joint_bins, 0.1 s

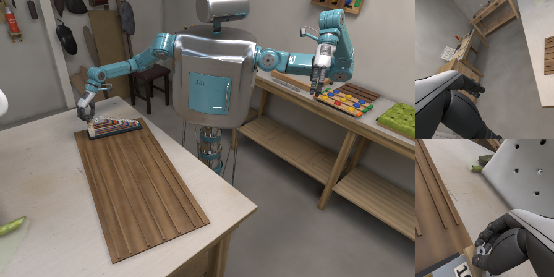R joints -43 36 53 112 58 -59 -2, 240 -586 129, 0 1 -100, 93 -35 0, 10, tips 15 33 124, 24 59 125, 7 59 125. L joints 21 88 38 121 98 -106 32, 314 411 510, 0 0 -100, -100 0 0, 96, tips 15 12 123, 21 -106 124, 4 -106 125. Torso joints 381. Base. Camera 1312 241 937, -79 -15 -59, -23 97 5

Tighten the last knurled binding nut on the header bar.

141 121 122 137 95 108 169 0 128 128 128 128 128 128 128 128 128 128 128 128 128 128 128 128 255 128 128 128 128 128 128 128 128 128 128 128 128 128
